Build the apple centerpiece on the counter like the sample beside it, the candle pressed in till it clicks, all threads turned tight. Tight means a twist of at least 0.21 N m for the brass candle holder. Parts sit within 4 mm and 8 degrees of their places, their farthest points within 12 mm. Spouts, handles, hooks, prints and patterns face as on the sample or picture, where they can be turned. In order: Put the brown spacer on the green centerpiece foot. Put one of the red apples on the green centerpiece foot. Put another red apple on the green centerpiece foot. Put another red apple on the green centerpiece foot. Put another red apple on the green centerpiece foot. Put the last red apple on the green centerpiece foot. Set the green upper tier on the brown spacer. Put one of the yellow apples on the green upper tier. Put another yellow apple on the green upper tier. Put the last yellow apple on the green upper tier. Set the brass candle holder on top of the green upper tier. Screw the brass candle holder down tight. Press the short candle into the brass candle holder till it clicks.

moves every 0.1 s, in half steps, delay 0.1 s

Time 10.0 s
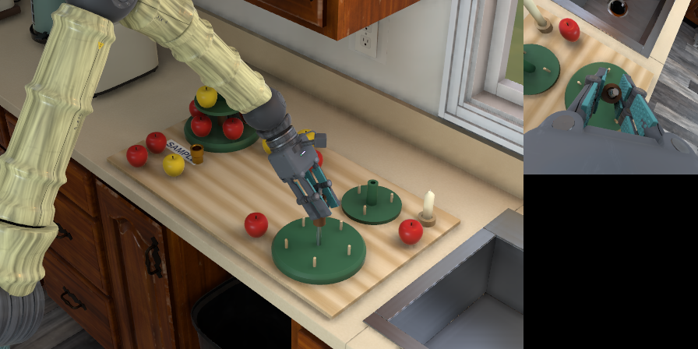C536 R521771588549582469445501416024e433633554

R500554500
R499544498
R497528500
R498514501
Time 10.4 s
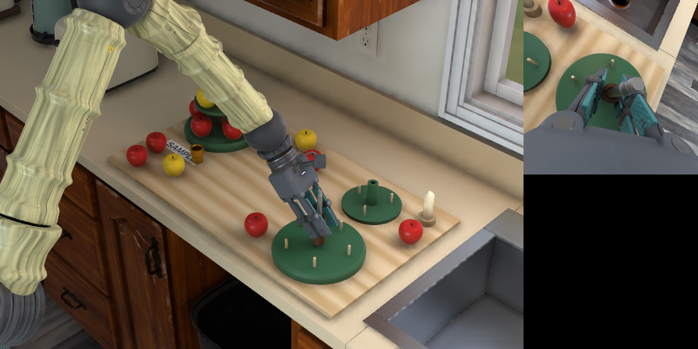C536 R521781588549582469445501416024e436638560

R500504500
hold
hold
R498500501
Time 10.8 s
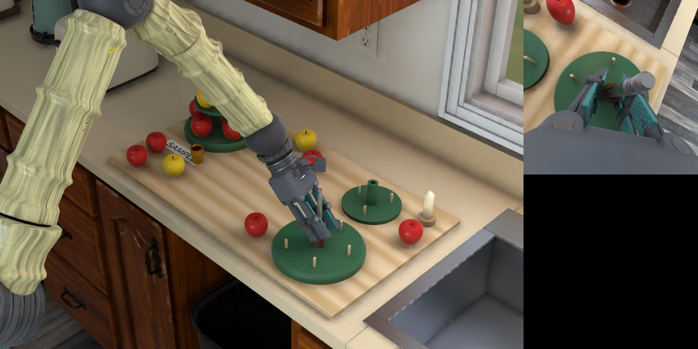C536 R521782588549582469445501416024e436639560

hold
hold
R499500498500500500516
hold
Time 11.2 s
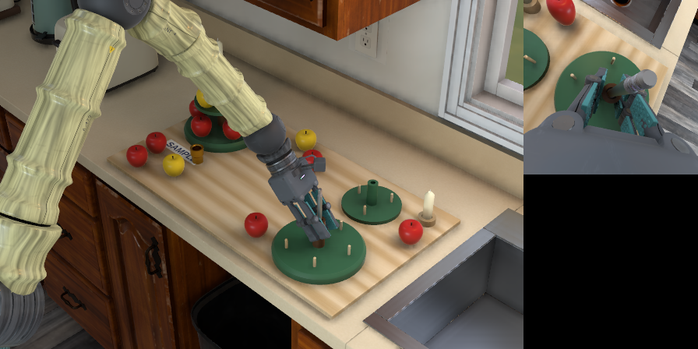C536 R521782588549582469445501416029e436639560

hold
hold
R498492501
R500482500
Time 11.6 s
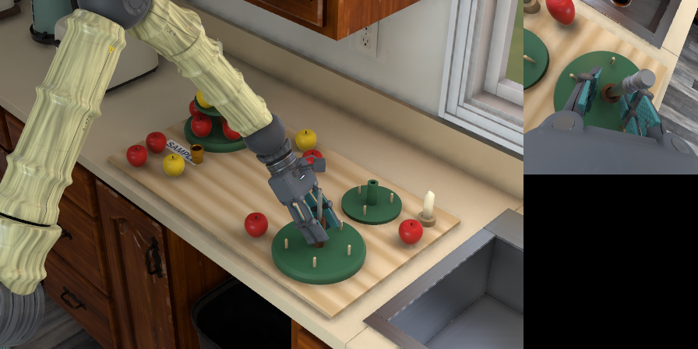C536 R521781588549582469445501416040e435638560

R503468498501500502500
R510456493503498505500e521470443
R528454485508496511500e551468413
R553462475511496519500e583478385
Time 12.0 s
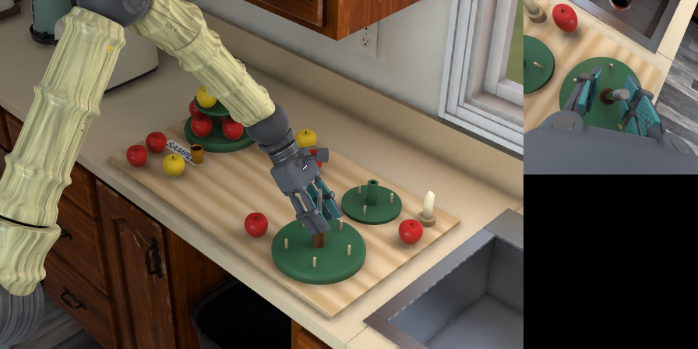C536 R524773586546584472447501415040e440633549

R574476477515496524500e597498387
R588490486517494527500e594518411
R593502503517492527526e598538428
R592512518515492528500e614562429
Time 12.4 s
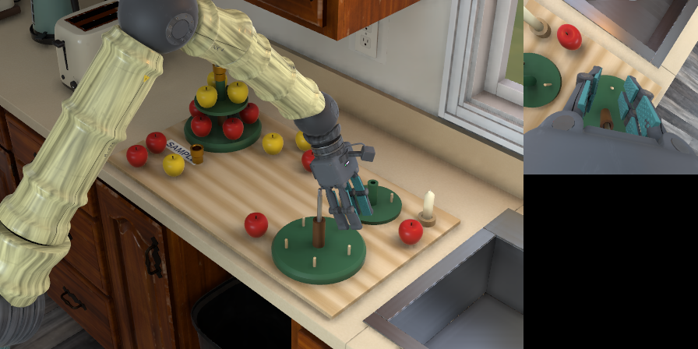C536 R542770584528595484450500413040e462636528

R590524527515492528500
R587532536517494527500
R579534542516494526500
R564532543515494524500
